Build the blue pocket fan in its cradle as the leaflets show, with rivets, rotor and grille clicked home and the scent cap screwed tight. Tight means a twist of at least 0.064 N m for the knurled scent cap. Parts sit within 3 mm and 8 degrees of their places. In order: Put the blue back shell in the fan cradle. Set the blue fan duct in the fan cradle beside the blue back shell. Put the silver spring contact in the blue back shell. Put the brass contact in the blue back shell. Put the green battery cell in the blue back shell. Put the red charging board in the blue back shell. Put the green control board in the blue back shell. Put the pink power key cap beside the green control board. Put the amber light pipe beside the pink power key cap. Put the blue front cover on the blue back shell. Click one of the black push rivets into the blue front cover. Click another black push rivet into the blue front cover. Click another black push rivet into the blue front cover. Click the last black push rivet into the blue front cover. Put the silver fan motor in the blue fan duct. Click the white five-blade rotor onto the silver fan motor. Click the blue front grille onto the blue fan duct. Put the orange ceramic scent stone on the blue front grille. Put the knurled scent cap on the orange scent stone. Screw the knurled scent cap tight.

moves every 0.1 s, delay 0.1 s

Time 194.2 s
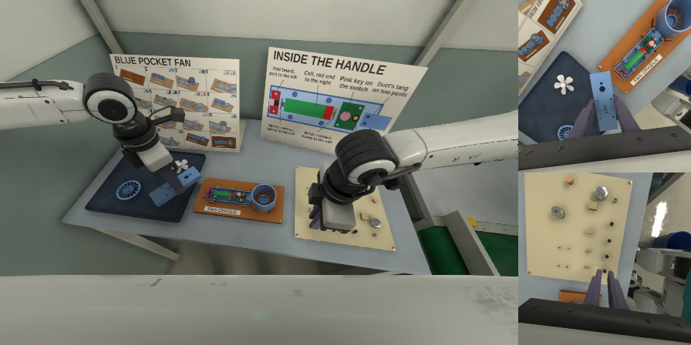C555 R535614289500600500486500401014e609531286 L442607313499600500564500423044e379525275 E500555

L549497498500536499500e535495530
L545499498500532499500e532497525
L538500498500527499500
L530501498501522499500
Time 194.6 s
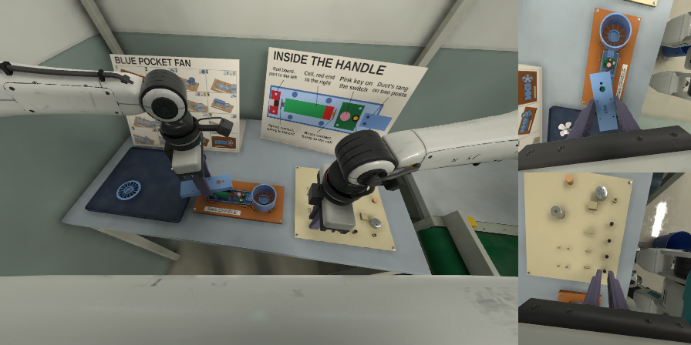C555 R535614288500600500486500401014e608531286 L464606312500600499514499401044e394522289 E500555

L521503499501515499500
L514503500500510500500
L508502500500505500500
L503501500500502499500
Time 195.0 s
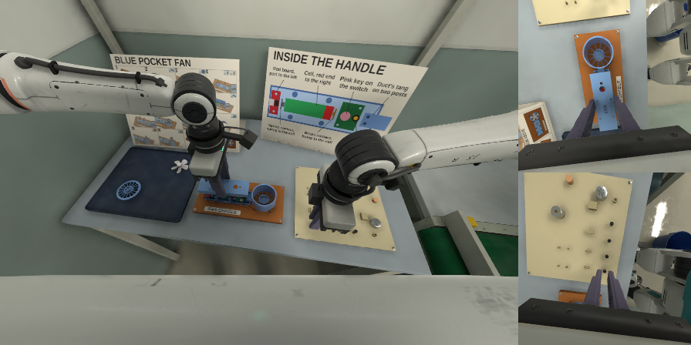C555 R535614289500600500486500401014e609531286 L474607311500600500488500401044e403523294 E500555

L501501499
L500500500500500500500
L500500500
hold
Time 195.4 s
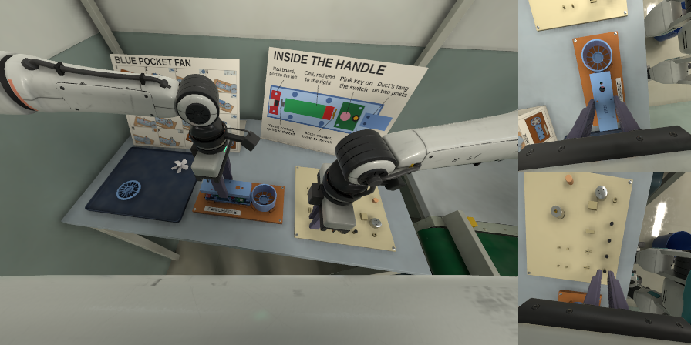C555 R535614289500600500486500401014e609531286 L475607311500600500487500401044e403524294 E500555

hold
hold
hold
R500506500 L500506500
R501513500 L500512500
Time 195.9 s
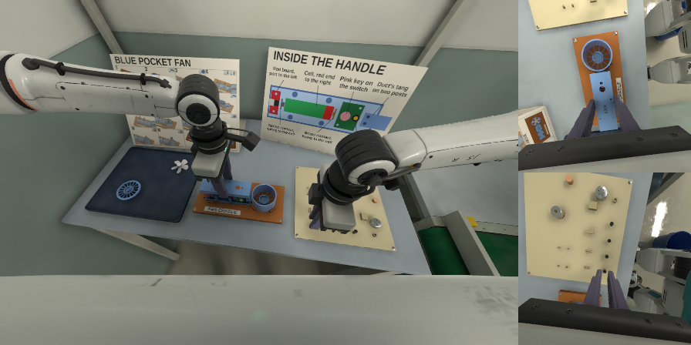C555 R535614289500600500486500401014e609531286 L475607311500600500487500401044e403524295 E500555

R501514500 L500519501
R500511500 L500522501
R500507499 L500519500
L500511500
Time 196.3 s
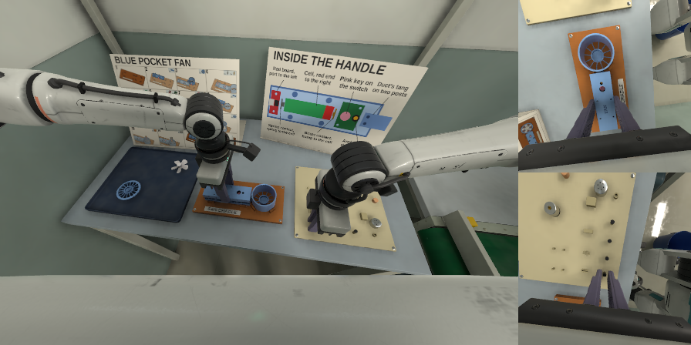C555 R535620288500600500486500401014e608534287 L475616311500600499487500401044e404528295 E500555

L500504500
L500501500
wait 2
R500500500500500500486 L500501500500500500510
hold
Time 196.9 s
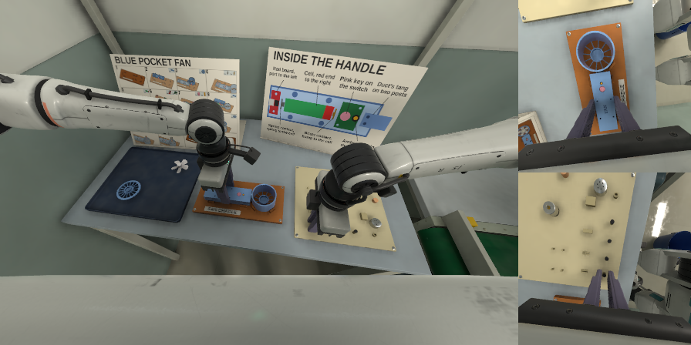C555 R536620288500600500486500401014e608534287 L475617311500600500487500401044e405529296 E500555

hold
hold
hold
L500501500
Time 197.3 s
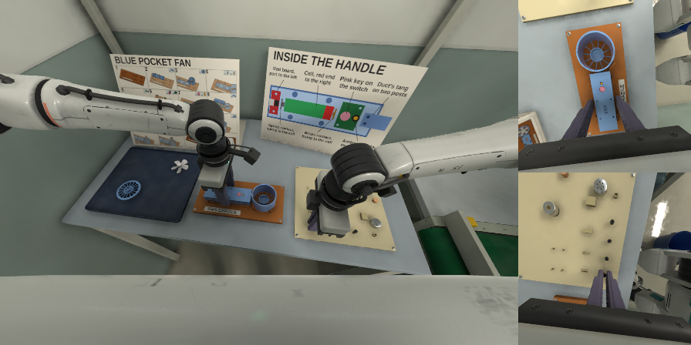C555 R536620288500600500486500401007e608534287 L475617311500600500487500401054e405529296 E500555

R500498500 L500498500
R500496501 L500493500
R497490501 L495489503
R492484502 L488489509e492490495
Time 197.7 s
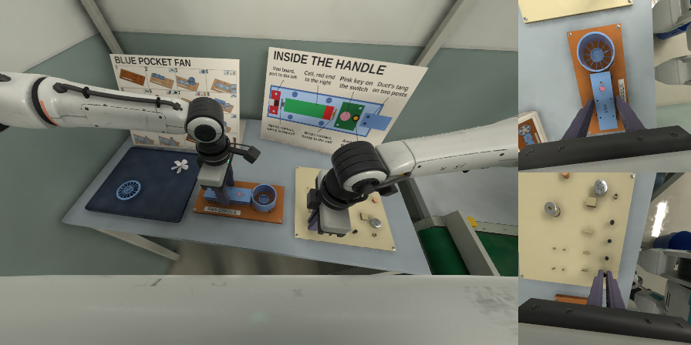C555 R535619288500600500486500401007e608534286 L475616311500600500487500401054e404529296 E500555

R481479505 L478489516
R469477510 L468490523
R457478514e458486525 L459493529
R446482516 L454495534
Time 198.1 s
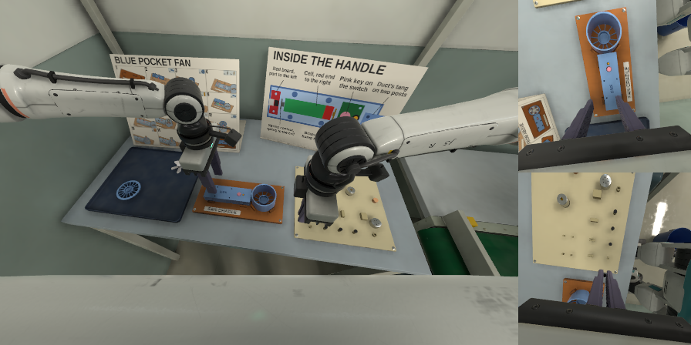C555 R525609292500600500486500401007e601530292 L463611320500600500487500401054e398526292 E500555

R439486517 L451496536
R437491518 L450499536
R437495519 L451501536
R437499519 L452503535e494503495
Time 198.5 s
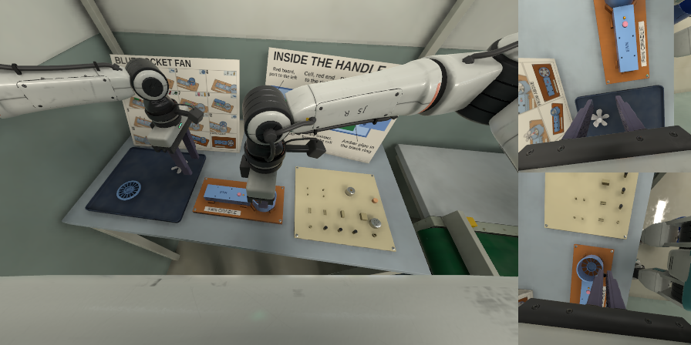C555 R498604299501600499486499401007e575527302 L442610335501600499487499401054e389527285 E500555

R440503517 L458506530e497502497
R446507516 L466508525
R457511514 L477509518
R470514511 L488510510
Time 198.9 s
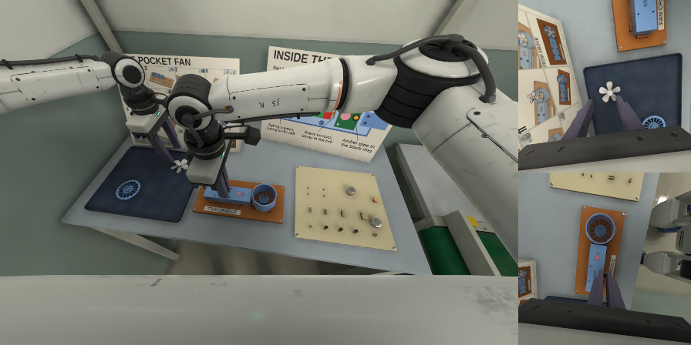C555 R473605306501600499486499401007e549529303 L425612348500600499487499401054e388529284 E500555

R482513507 L495508504
R492510504
R498506502
hold
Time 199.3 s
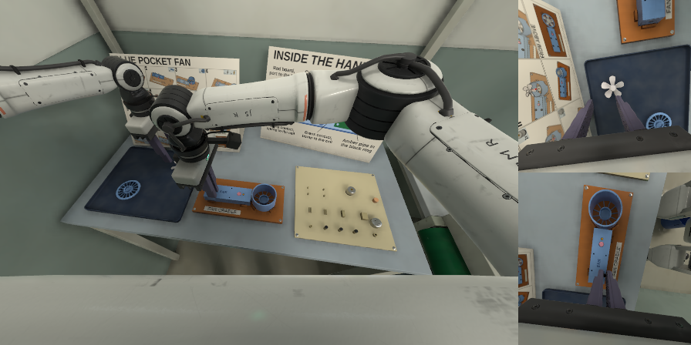C555 R466610308500600500486500401007e540532302 L423615349500600500487500401054e388530285 E500555

hold
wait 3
R500502501500499500500 L500500500500500500474
R500505501
R500506500
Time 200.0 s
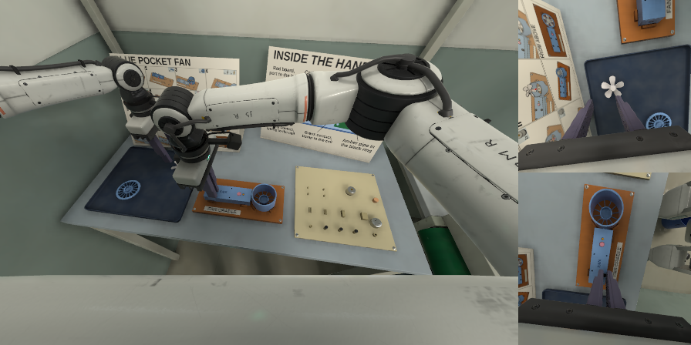C555 R466610309500600500487500401007e540533302 L422615349500600500487500401054e388530285 E500555

R500506500
hold
hold
hold
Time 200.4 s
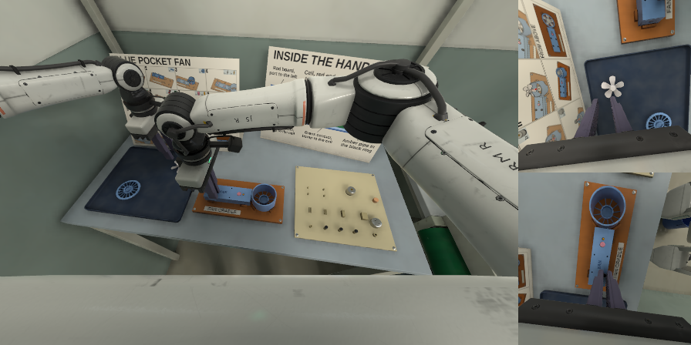C555 R466613309500600500487500401007e540534302 L422615349500600500487500401028e388530285 E500555

hold
hold
R500503500
R500507500
R500509500
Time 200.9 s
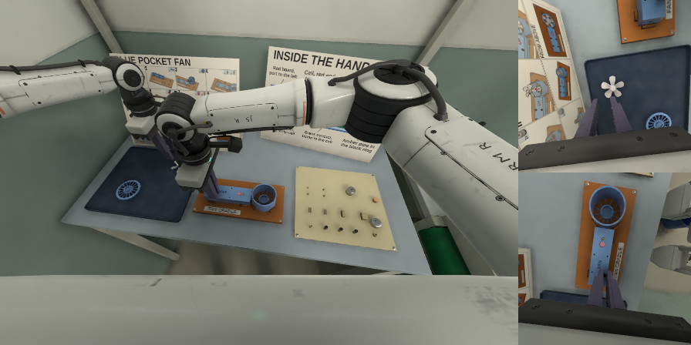C555 R466613309500600500487500401007e540534302 L422615349500600500487500401028e388530285 E500555

R500508500
R500510500
R501513500
hold
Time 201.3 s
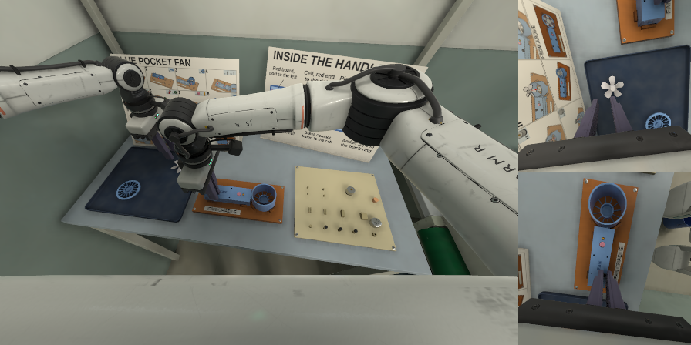C555 R466615309500600500487500401007e540535302 L422615349500600500487500401028e388530285 E500555

hold
R501509500
R501506500
R501503500
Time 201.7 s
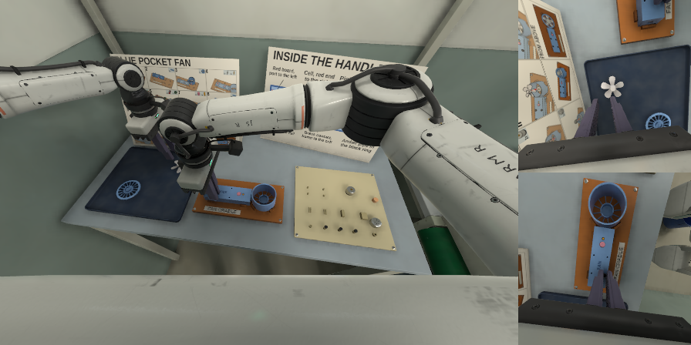C555 R466615309500600500487500401007e540535302 L422615349500600500487500401028e388530285 E500555

R500501500
hold
hold
R500501500500500500515
hold
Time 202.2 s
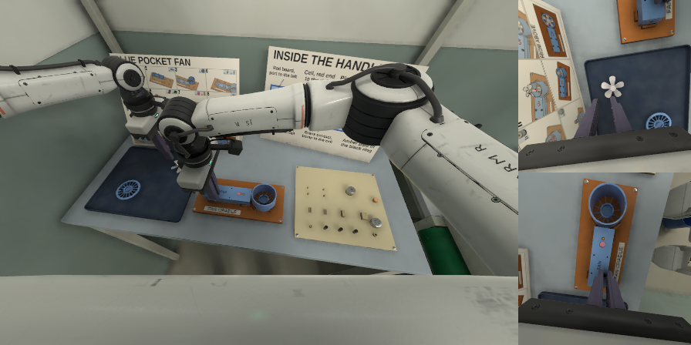C555 R466615309500600500487500401007e540535302 L422615349500600500487500401028e388530285 E500555

hold
hold
hold
R501501501
R501498501
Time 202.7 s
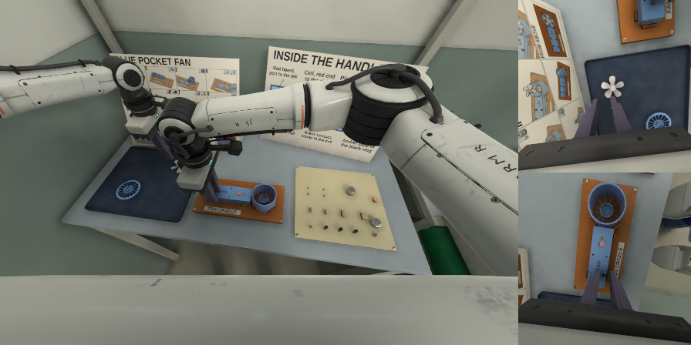C555 R466615309500600500487500401022e540535302 L422615349500600500487500401028e388530285 E500555

R501494501
R506489498
R516487495
R528489493e528486505
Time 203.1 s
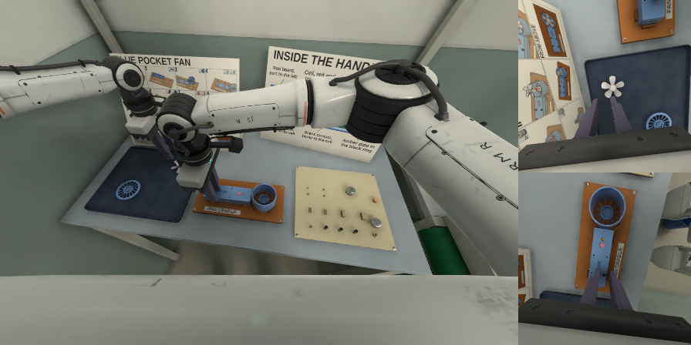C555 R467612308500600500487500401022e541534302 L423615349500600500487500401028e388530285 E500555

R541491489e539486505
R551493486e550491503
R558496484
R561499484
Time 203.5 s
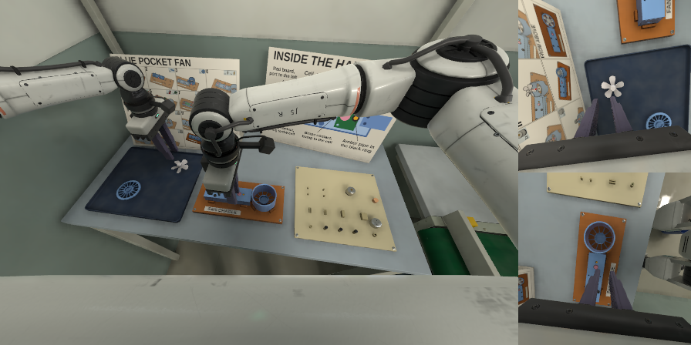C555 R484608304499600501487501401022e559529304 L422615349500600500487500401028e388530285 E500555

R561500483
R561502483
R561503483
R561505483
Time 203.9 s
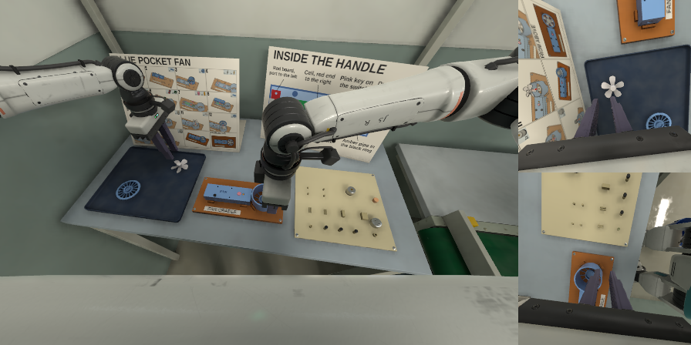C555 R511608297499600501487501401022e585527299 L423615349500600500487500401028e388530285 E500555

R559507484e555501467
R552508485e546500466
R543508488e536504468
R531509492e525507475
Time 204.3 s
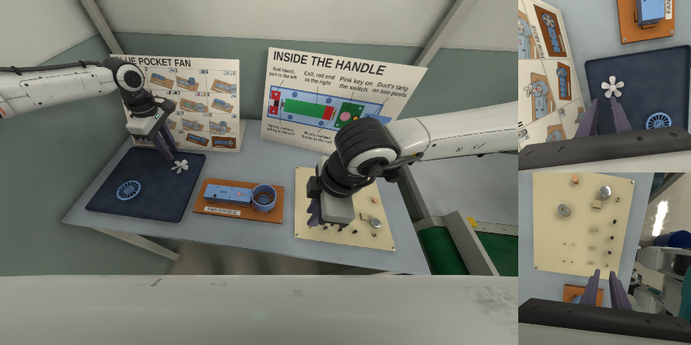C555 R536611290499600500487500401022e610528285 L422615349500600500487500401028e388531285 E500555

R518509495e513504486
R508506498e506503494
R503503500e501501499
hold
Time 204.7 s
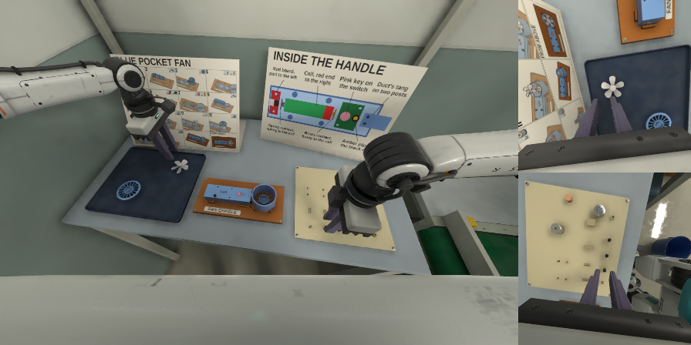C555 R545614287499600500487500401022e618530277 L422615349500600500487500401028e388531285 E500555

hold
hold
hold
R500506500
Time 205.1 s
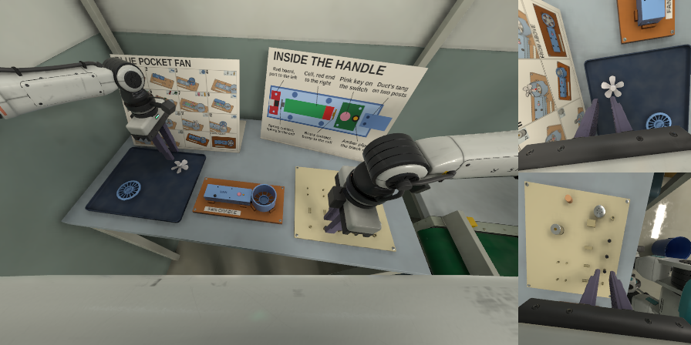C555 R545614287500600500487500401022e618530277 L422616349500600500487500401028e388531285 E500555

R500512500
R501514500
R501512500
R500507500
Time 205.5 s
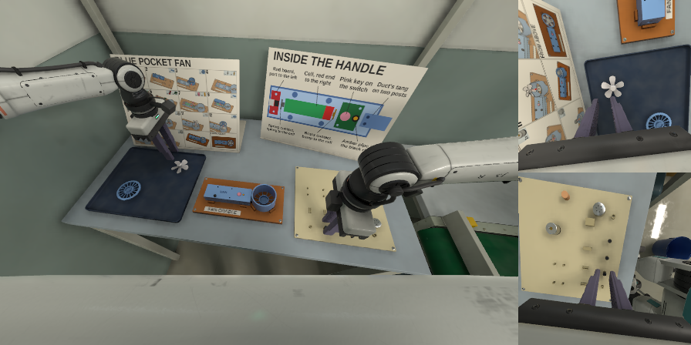C555 R546619287500600500487500401022e617533278 L422616349500600500487500401028e388531285 E500555

hold
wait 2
R500499500500500500478
hold
R500500500
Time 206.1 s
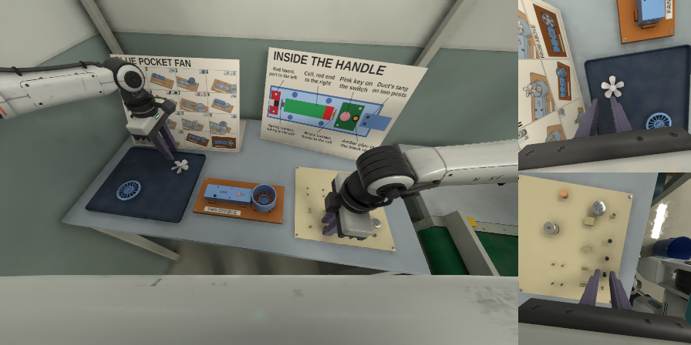C555 R545620287500600500487500401022e617533278 L422616349500600500487500401028e388531285 E500555

hold
hold
hold
R500499500
R500496500
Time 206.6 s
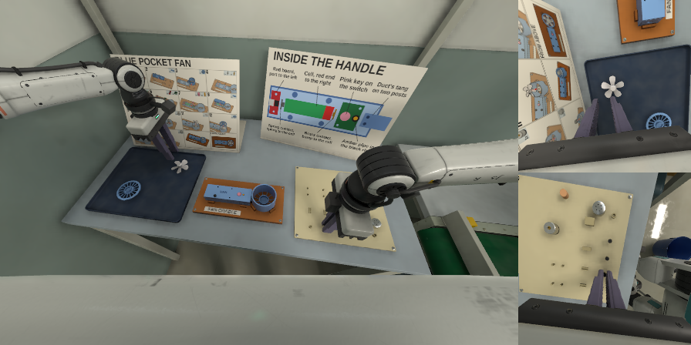C555 R545620287500600500487500401007e617533278 L422616349500600500487500401028e388531285 E500555

R497491501
R493487503
R484483506
R473481511
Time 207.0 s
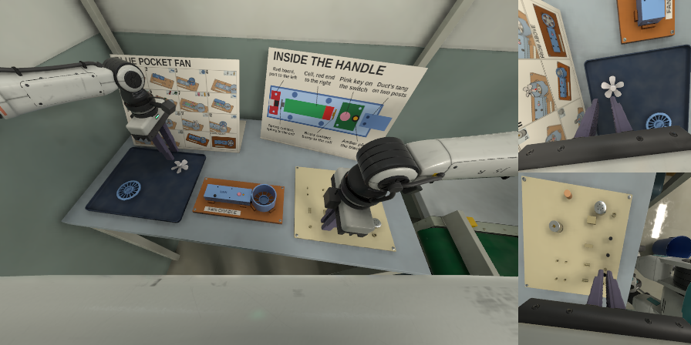C555 R543616288500600500487500401007e616532279 L422616349500600500487500401028e388531285 E500555

R461483515
R451485519e452489535
R444487521
R441489522
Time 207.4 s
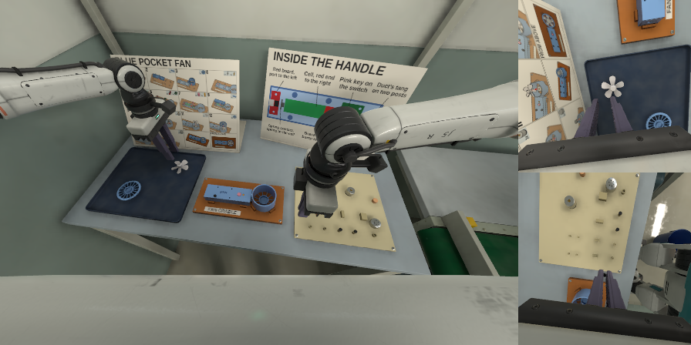C556 R524608295501600500487500401007e601528292 L422616349500600500487500401028e388531285 E500555

R440492522
R440494523
R439497523
R440500523
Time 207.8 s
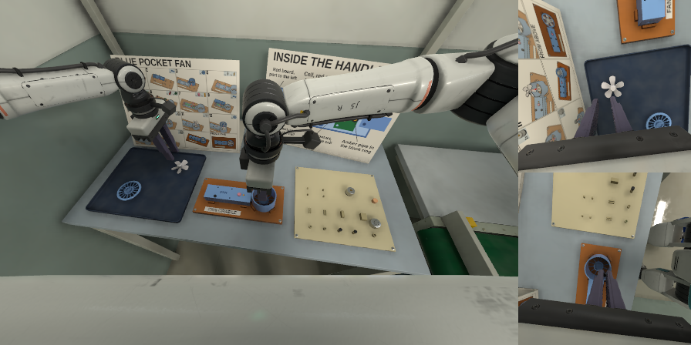C555 R498605305501600499487499401007e575527302 L422616349500600500487500401028e388531285 E500555

R444503522
R449507521
R459510517
R472512513
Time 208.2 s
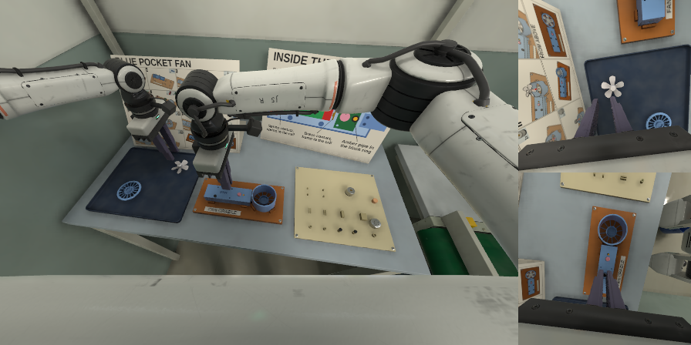C555 R474607313501600498487499401007e549530303 L423616349500600500487500401028e388531285 E500555

R484512509
R493510505
R498506502
hold
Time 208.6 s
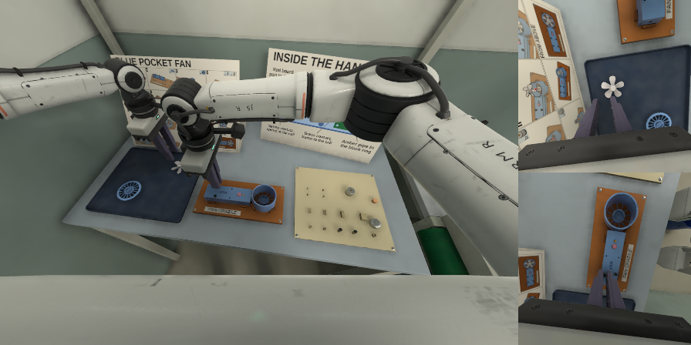C555 R467611316500600500487500401007e540533302 L422616349500600500487500401028e388531285 E500555

hold
R500500501
hold
hold
hold
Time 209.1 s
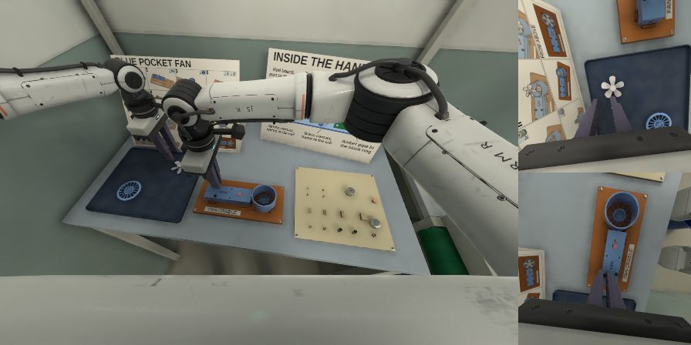C555 R467611316500600500487500401007e540534302 L422616349500600500487500401028e388531285 E500555

R500502500
R500505501
R500506501
R500505501
R500503500
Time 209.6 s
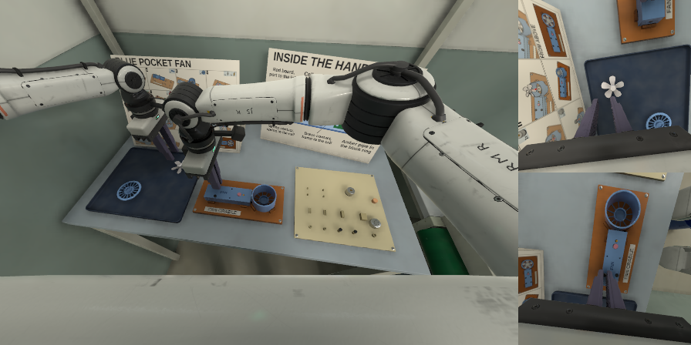C555 R467613317500600500487500401007e540535302 L422616349500600500487500401028e388531285 E500555

hold
hold
hold
R500503501
R500507501
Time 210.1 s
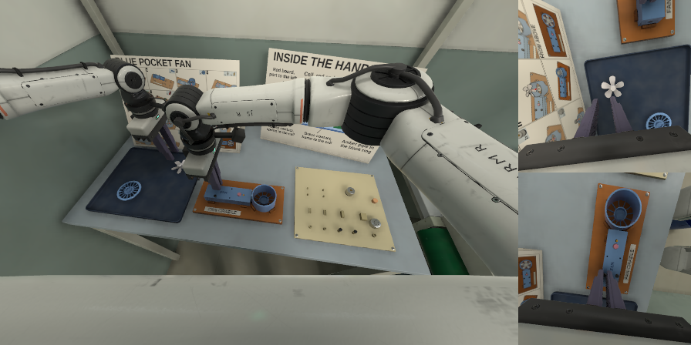C555 R467614317500600500487500401007e540535302 L422616349500600500487500401028e388531285 E500555

R500508500
R500508500
R500511500
R500514500
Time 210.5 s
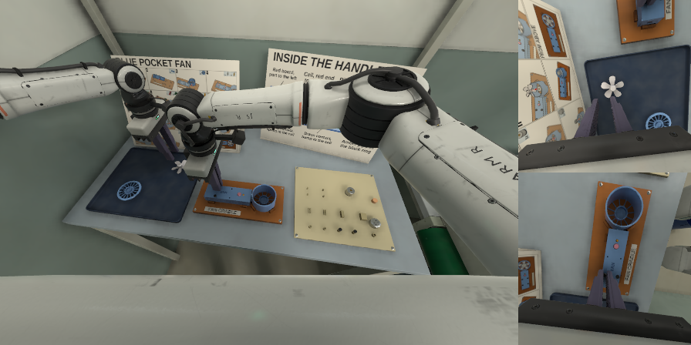C555 R467616317500600500487500401007e539536302 L422616349500600500487500401028e388531285 E500555

hold
hold
R501510500
R501506500
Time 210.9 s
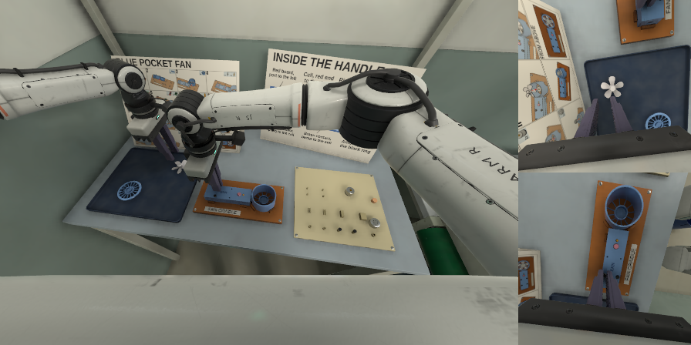C555 R467616317500600500487500401007e539537302 L422616349500600500487500401028e388531285 E500555

R501504500
R501502500
R500501500
hold
hold
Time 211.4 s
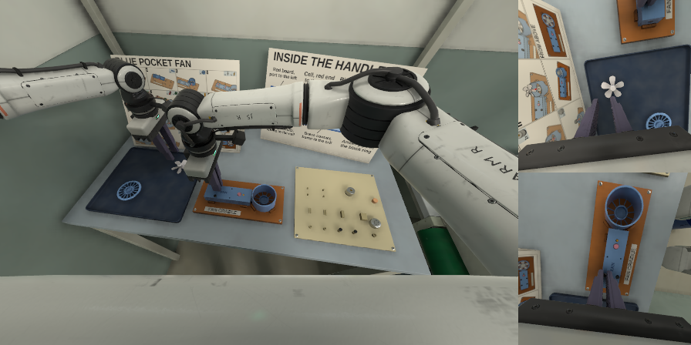C555 R467616317500600500487500401007e539536301 L423616349500600500487500401028e388531285 E500555

R501501501500500500515
hold
hold
hold
hold
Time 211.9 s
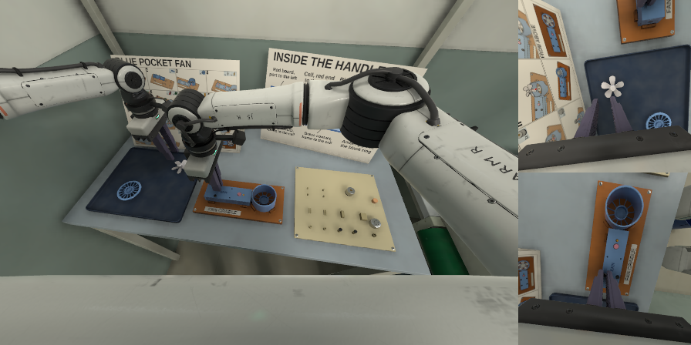C555 R467616317500600500487500401007e540536302 L423616349500600500487500401028e388531285 E500555

R499501498
R499499498
R499494499
R505489498
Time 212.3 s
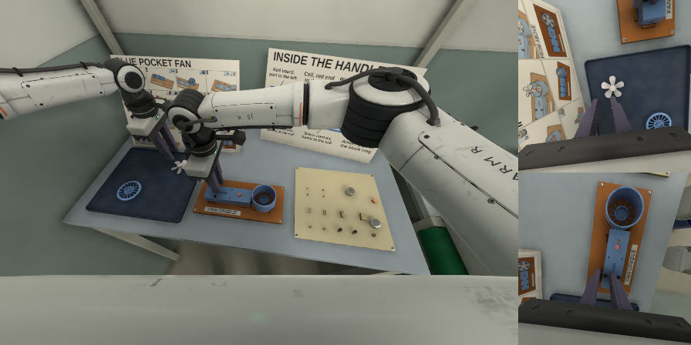C555 R467616317500600500487500401022e540536301 L422616349500600500487500401028e388531285 E500555

R515488495
R527489491
R538491487
R547493484e549487503
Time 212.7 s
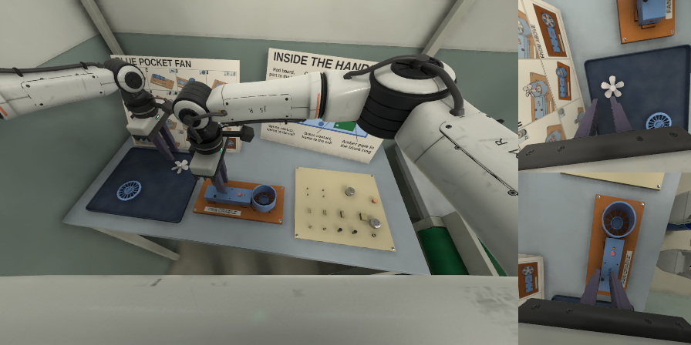C555 R474611314500600500487500401022e547533303 L423616349500600500487500401028e388531285 E500555

R554495481
R558497479
R559499479
R559501479
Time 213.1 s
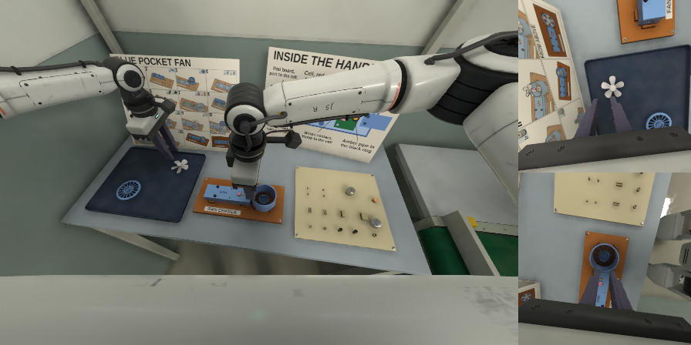C555 R496608306499600501487501401022e571527303 L423615349500600500487500401028e388530285 E500555

R559502479
R560502479
R560503479
R558505480
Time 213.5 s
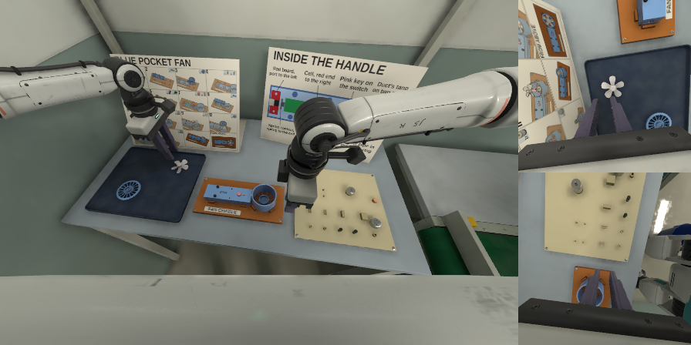C555 R522608297499600501487500401022e597527294 L422615349500600500487500401028e388531285 E500555

R556506480e550501457
R550507482e543502456
R541508486e532504461
R529509490
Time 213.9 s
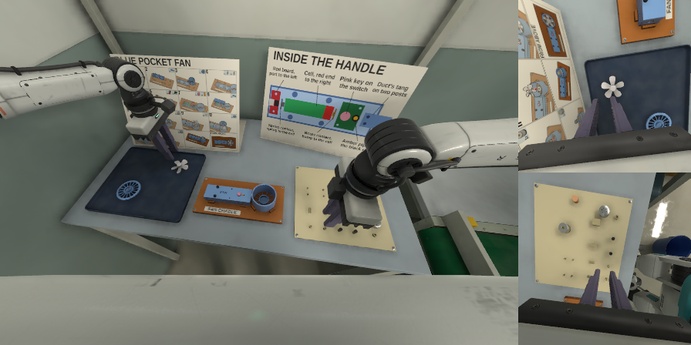C555 R546611289499600501487500401022e619528275 L422615349500600500487500401028e388531285 E500555

R517508494
R509506497
hold
hold
